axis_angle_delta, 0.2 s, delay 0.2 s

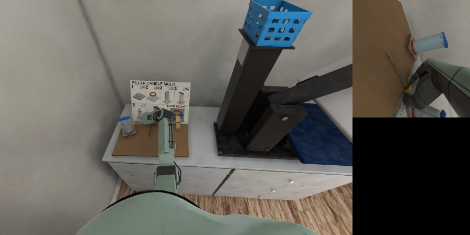R 765 -161 28, 50 -27 -82, 48 88 0, 24, tips 19 26 149, 20 86 150, 8 52 90, -14 48 80. Base. Camera 100 -35 814, 59 -29 -75, -44 -90 0

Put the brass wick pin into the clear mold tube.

position: 0.1 -0.1 -0.5; rotation: -0.60 -0.79 0.12 0.1; gripper: 2.2; thumb: 0.0 0.2 0.0; index: 0.0 -0.2 0.0; middle: 0.0 0.0 -0.1; ring: 0.0 0.0 0.0
base: 0.0 0.0 0.0
